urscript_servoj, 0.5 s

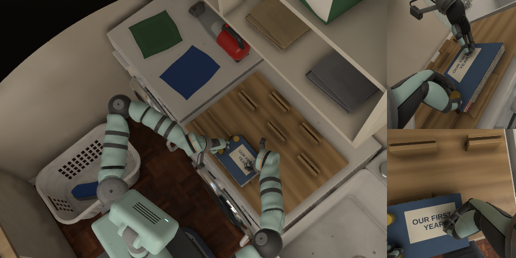R joints 114 30 -100 66 -75 82 -96, 553 64 911, -41 66 -62, 33 -53 -78, 0, tips 13 32 103, 18 40 105, 4 36 103. L joints 101 75 -87 126 80 -70 89, 509 179 913, -1 1 -100, -97 25 1, 18, tips 15 -25 104, 19 -55 105, 5 -56 104. Torso joints 170. Base. Camera 277 -299 2485, 12 37 -92, 79 -60 -13
servoj([1.9965, 0.5221, -1.7459, 1.1466, -1.3085, 1.4264, -1.6769]) # right
rq_move(255) # right
set_thumb([0.013, 0.032, 0.103]) # right
set_index([0.018, 0.040, 0.105]) # right
set_middle([0.004, 0.036, 0.103]) # right
servoj([1.7621, 1.3151, -1.5209, 2.1934, 1.3954, -1.2241, 1.5497]) # left
rq_move(199) # left
set_thumb([0.015, -0.025, 0.104]) # left
set_index([0.019, -0.055, 0.105]) # left
set_middle([0.005, -0.056, 0.104]) # left
set_torso([0.170])
set_base([0.000, 0.000, 0.0000])

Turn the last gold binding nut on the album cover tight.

servoj([1.9866, 0.5204, -1.7426, 1.1404, -1.3047, 1.4217, -1.6831]) # right
set_thumb([0.012, 0.034, 0.102]) # right
set_index([0.018, 0.039, 0.105]) # right
set_middle([0.003, 0.041, 0.105]) # right
servoj([1.6017, 1.3279, -1.3618, 1.8752, 2.2201, -0.9829, -0.2383]) # left
rq_move(249) # left
set_thumb([0.012, -0.037, 0.101]) # left
set_index([0.019, -0.048, 0.103]) # left
set_middle([0.005, -0.050, 0.102]) # left
set_base([0.000, 0.000, 0.0003])
